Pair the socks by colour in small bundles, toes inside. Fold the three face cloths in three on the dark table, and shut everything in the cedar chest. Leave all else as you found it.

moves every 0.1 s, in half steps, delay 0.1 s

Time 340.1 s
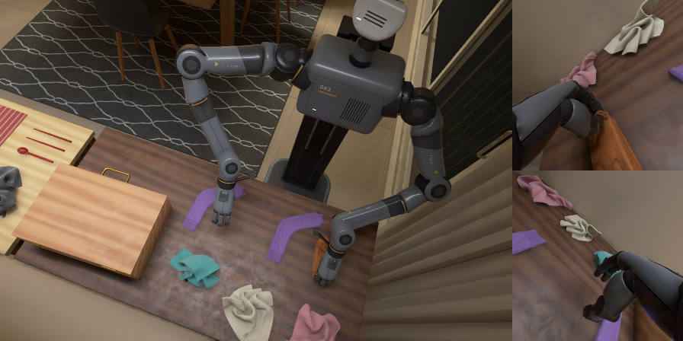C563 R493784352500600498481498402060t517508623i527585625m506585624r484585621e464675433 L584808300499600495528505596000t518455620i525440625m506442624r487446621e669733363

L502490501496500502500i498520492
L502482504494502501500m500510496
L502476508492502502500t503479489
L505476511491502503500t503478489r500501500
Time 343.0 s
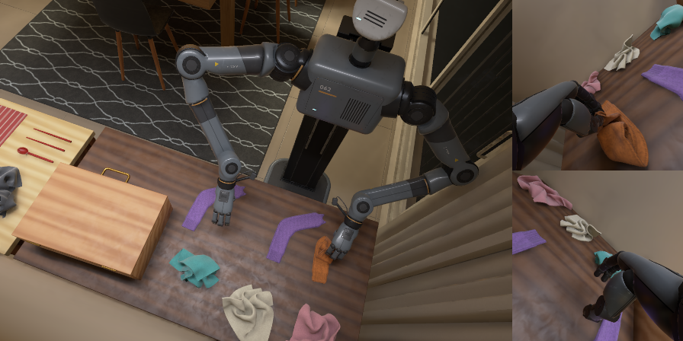C563 R493784352500600498481498402060t517508623i527585625m506585624r484585621e464675433 L594794321490597479543523587000t518455620i525440625m506442625r487448621e691724375

L513514523506506499500
L511516519504504498500
L510516517505504496500
L508514513
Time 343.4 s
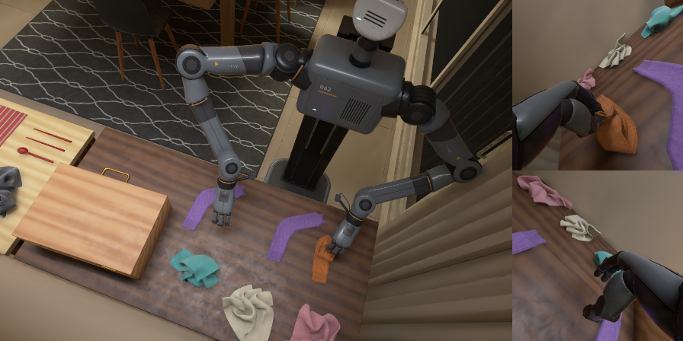C563 R493784352500600498481498402060t517508623i527585625m506585624r484585621e464675433 L597798326491598484547518586000t518455620i525440625m506442625r487448621e693722377

L506508509503502499500
L506504509503502499500t502486494i499515494m500506497r500498500
L507500512504500498500t501500500i499507498m500502499r500495500
L505500513505500496500t499515503i500496500m500493500r499493499
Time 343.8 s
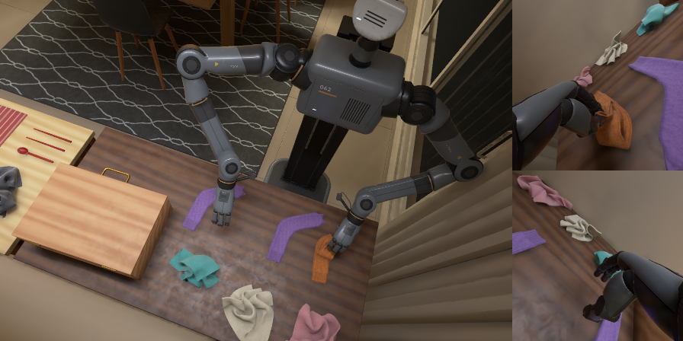C563 R493784352500600498481498402060t517508623i527585625m506585624r484585621e464675433 L598799328492599486548517586000t518455621i525440625m506442625r487447621e694721377

L505500513505500496500t499512503i500500499m500498500r499494500
L507500512505500496500t499516502i501493500m500493500r499491501
L508500513505500496500t500505501i500498500m500498500r500496501
L508498513504500498500t500507500i501493500m500493500r499492500
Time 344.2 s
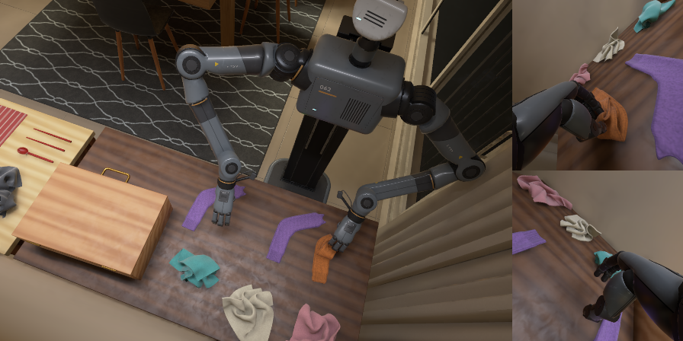C563 R493784352500600498481498402060t517508623i527585625m506585624r484585621e464675433 L599799331495599490548511587018t517471624i525436625m506436624r486437621e695720377

L507500514506500499500t500501500i500498500m500498500r500497500e506488494
L507500514507500497500t500506500i501493500m500494500r499493500
L507500512t500506500i501493500m500494500r499493500
Lt500506500m500494500
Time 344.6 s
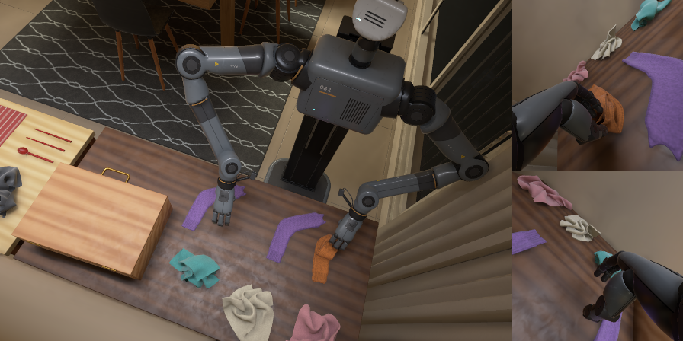C563 R493784352499600498481498402060t517508623i527585625m506585624r484585621e464675434 L601799334496600493548508587030t517476624i526430625m506430624r485429621e696718376

L501500503501500498500
hold
L500500500
hold
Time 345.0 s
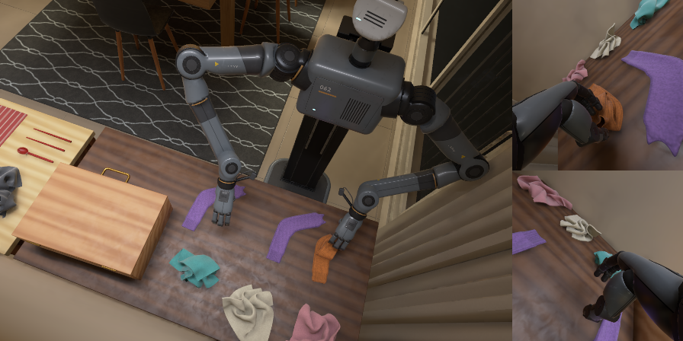C563 R493784352499600498481498402060t517508623i527585625m506585624r484585621e464675434 L601799335497600494549507587036t517479624i526427625m506427625r485426621e696718376

L500496500
L500486500503498499500
L499474497507496497500
L499468494509494494500
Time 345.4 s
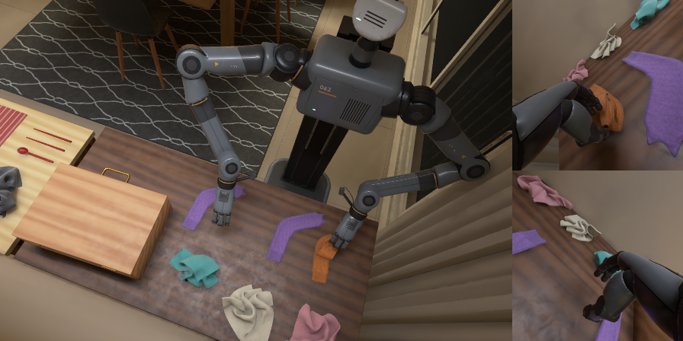C563 R493784352499600498481498402060t517508623i527585625m506585624r484585621e464676434 L601796335498600496547504588036t517479624i526427625m506427625r485426621e696716375

L495466489509494494500
L487472477508492496500
L478480461506490499500
L471486447503490499500
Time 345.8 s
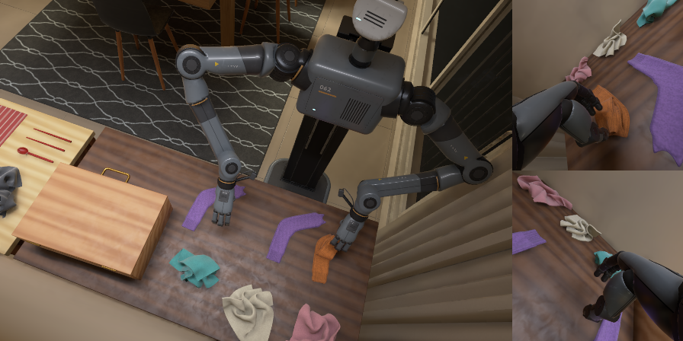C563 R493784352499600498481498402060t517508623i527585625m506585624r484585621e464676434 L599790330500600502542498591036t517479624i526427625m506427625r485426621e694715370

L468490437501490498500e461512462
L468492437501492498500
L470498441503492499500
L472504445503490499500
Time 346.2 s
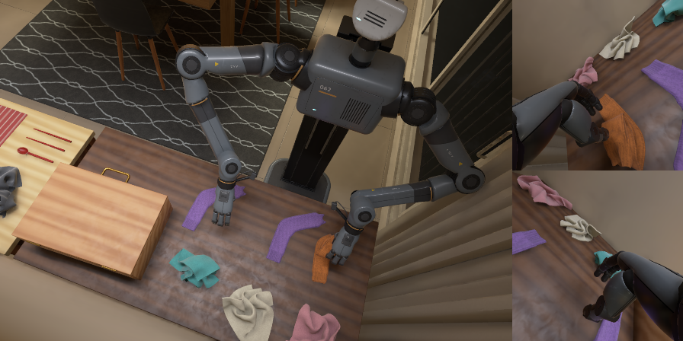C563 R493784352499600498481498402060t517508623i527585625m506585624r484585621e464675433 L592789316501600504535496593036t517479624i526427625m506427625r485426621e685718362

L474508446500490500500
L474516449500492500500
L475520452500494500500
L477522455500494500500
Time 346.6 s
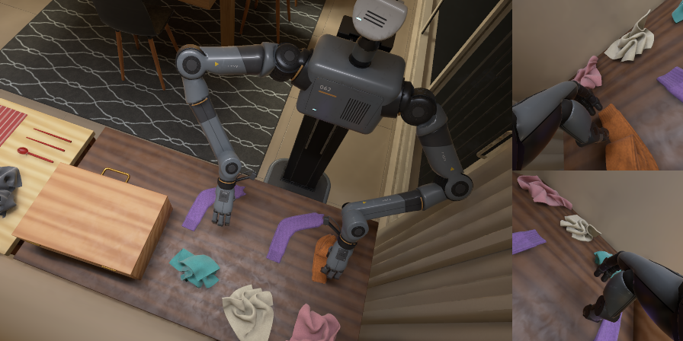C563 R493784352499600498481498402060t517508623i527585625m506585624r484585621e464675433 L587792306501600505530495595036t517479624i526427625m506427625r485426621e678721359

L482522462500494500500e467510485
L488516475500496500500
L494510484
L496504492
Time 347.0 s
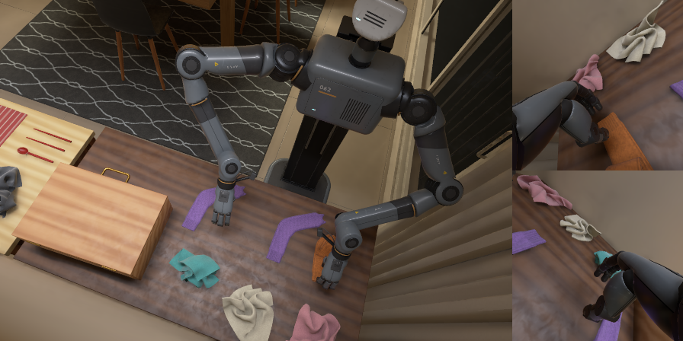C563 R493784352499600498481498402060t517508623i527585625m506585624r484585621e464675434 L584796299501600506527494596036t517479624i526427625m506427625r485426621e671724355

hold
hold
L502500501
L502500501500498500500
hold
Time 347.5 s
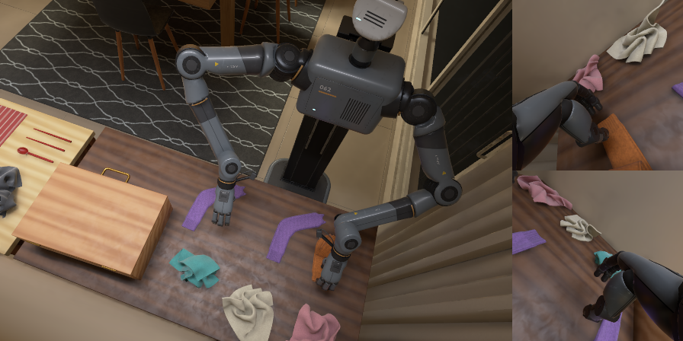C563 R493784352500600498481498402060t517508623i527585625m506585624r484585621e464675434 L583796298501600505526495596036t517479624i526427625m506427625r485426621e670724355

L500500500
L499504497
L501508496497500501500
L503514492
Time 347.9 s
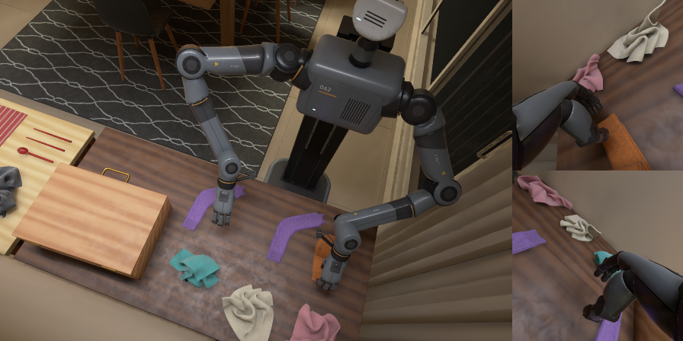C563 R493784352499600498481498402060t517508623i527585625m506585624r484585621e464675434 L583797298501600505526495596036t517479624i526427625m506427625r485426621e670725355

L502518489497500501500
L501522491494500501500
L502526494
L501526496
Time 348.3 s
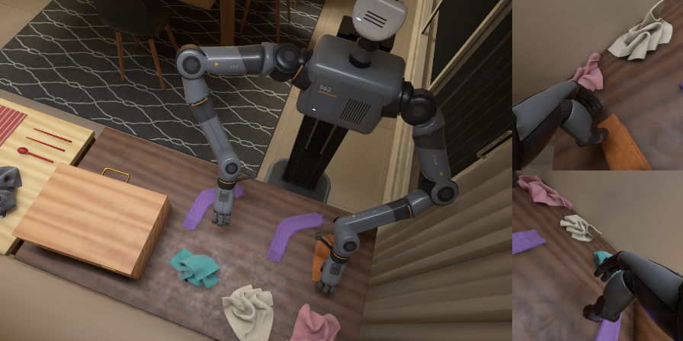C563 R493784352499600498481498402060t517508623i527585625m506585624r484585621e464675434 L584801296500600502526498597036t517479624i526427625m506427625r485426621e669726356

L500526500
L502526501497500501500
L500524500
L499516502
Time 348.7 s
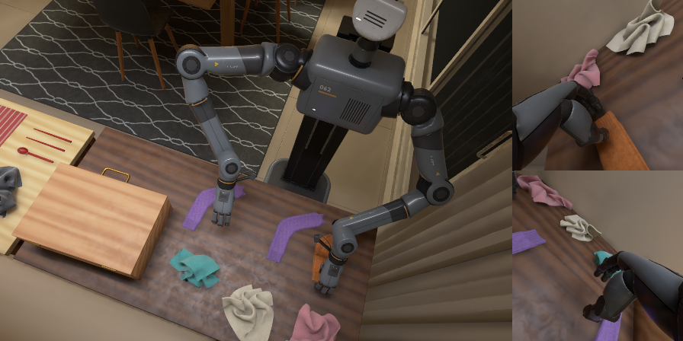C563 R493784352499600498481498402060t517508623i527585625m506585624r484585621e464675434 L584807296500600501526499597036t517479624i526427625m506427625r485426621e667730358

L500510500
hold
L500502500
hold
hold
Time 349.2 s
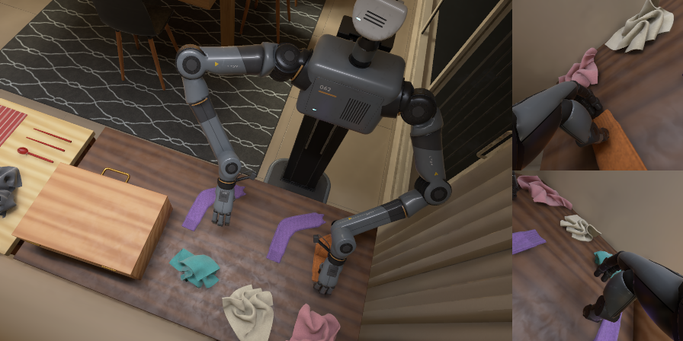C563 R493784352499600498481498402060t517508623i527585625m506585624r484585621e464675434 L584808296500600501526499597036t516480624i526427625m506427625r485426621e666730358

L502502501t500497500i500502500m500502500r500502500
L502502504497500501500t501495499m500501500r501506500
L503500507t501485497i499507499m500504499
L503502507497500501500t500495500i500504500m500504500r500503500
L501502506496500502500i500504500m500504500r500504500
